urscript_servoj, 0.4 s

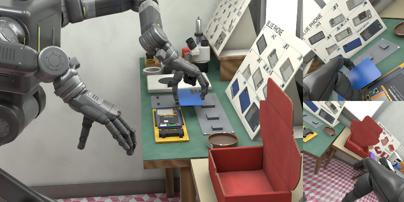R joints 40 109 -43 134 -112 42 -133, 376 -391 868, 0 0 -100, 100 0 0, 96, tips 15 -12 123, 21 106 124, 4 106 125, -13 107 122, -28 104 102. L joints 105 35 -112 113 47 -74 100, 523 122 803, 3 0 -100, -99 -17 -3, 69, tips 15 -5 124, 24 -89 125, 7 -89 125, -10 -42 56, -22 -41 51. Torso joints 195. Base. Camera 649 -1332 1329, -16 92 -35, 99 15 -5
servoj([0.7012, 1.9087, -0.7534, 2.3378, -1.9603, 0.7401, -2.3235]) # right
rq_move(0) # right
set_thumb([0.015, -0.012, 0.123]) # right
set_index([0.021, 0.106, 0.124]) # right
set_middle([0.004, 0.106, 0.125]) # right
set_ring([-0.013, 0.107, 0.122]) # right
set_little([-0.028, 0.104, 0.102]) # right
servoj([1.8328, 0.6067, -1.9502, 1.9747, 0.8287, -1.2897, 1.7452]) # left
rq_move(71) # left
set_thumb([0.015, -0.005, 0.124]) # left
set_index([0.024, -0.089, 0.125]) # left
set_middle([0.007, -0.089, 0.125]) # left
set_ring([-0.010, -0.042, 0.056]) # left
set_little([-0.022, -0.041, 0.051]) # left
set_torso([0.195])
set_base([0.000, 0.000, 0.0000])

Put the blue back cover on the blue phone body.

servoj([0.7033, 1.9120, -0.7508, 2.3400, -1.9565, 0.7408, -2.3244]) # right
servoj([1.7956, 0.3917, -1.9189, 2.0328, 0.8484, -1.4765, 1.9691]) # left
rq_move(111) # left
set_thumb([0.015, -0.014, 0.124]) # left
set_index([0.024, -0.085, 0.125]) # left
set_middle([0.006, -0.083, 0.125]) # left
set_little([-0.021, -0.041, 0.051]) # left
set_torso([0.194])
set_base([0.000, 0.000, -0.0004])
